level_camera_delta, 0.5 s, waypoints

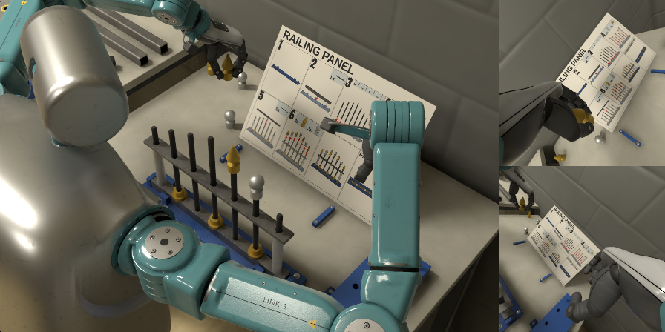R 194 766 733, -16 98 6, 43 1 90, 27, tips 16 18 106, 16 76 108, 6 44 74. L -50 871 1114, 0 100 1, -90 1 -44, 16, tips 15 -30 124, 24 -60 125, 6 -60 125. Base. Camera 1117, 0 73 69, 100 0 0

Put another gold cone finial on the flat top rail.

R500500500500500500501t500500500i500500500m500500500 L532421324499541500485t501488497i498508497m500504498 B500500500
